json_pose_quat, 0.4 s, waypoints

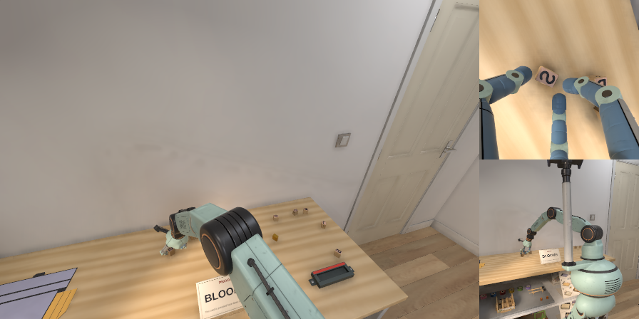R 650 344 846, 35 26 -90, 60 -80 0, 31, tips 0 -44 147, 12 7 147, -12 7 147. Base. Camera 61 187 1566, 86 -22 -46, -25 -97 0
{"arm": {"position": [0.650, 0.344, 0.846], "rotation": [0.072, -0.924, -0.310, -0.212], "gripper": 0.031, "thumb": [0.000, -0.044, 0.147], "index": [0.012, 0.007, 0.147], "middle": [-0.012, 0.007, 0.147]}, "base": [0.000, 0.000, 0.000]}

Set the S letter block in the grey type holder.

{"arm": {"position": [0.654, 0.351, 0.831], "rotation": [0.072, -0.923, -0.310, -0.214], "index": [0.011, 0.007, 0.147], "middle": [-0.011, 0.007, 0.147]}, "base": [-0.001, 0.000, 0.000]}
